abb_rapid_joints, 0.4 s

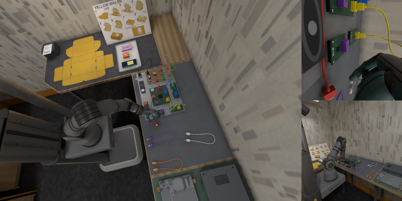R joints 12 36 33 132 57 -65 -82, 467 2 42, 20 -68 -70, 98 17 11, 28, tips 12 11 104, 13 68 105, 5 37 62. Torso joints 531. Base. Camera 490 -239 903, -2 41 -91, 97 -22 -12
MoveAbsJ [12.4,36.1,33.3,132.2,56.5,-64.8,-81.7], vmax, fine, tool0;
g_MoveTo 28.1;
Set_thumb [12.5,11.4,104.5];
Set_index [12.5,67.5,104.9];
Set_middle [5.2,36.7,62.2];
Set_torso [530.9];
Set_base [0.0,0.0,0.0];

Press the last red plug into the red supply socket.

MoveAbsJ [12.6,39.0,30.8,131.7,53.0,-60.6,-86.3], vmax, fine, tool0;
g_MoveTo 16.3;
Set_thumb [12.5,20.0,104.5];
Set_index [12.6,59.8,104.9];
Set_middle [5.2,36.8,61.6];
Set_base [0.0,-0.1,0.0];
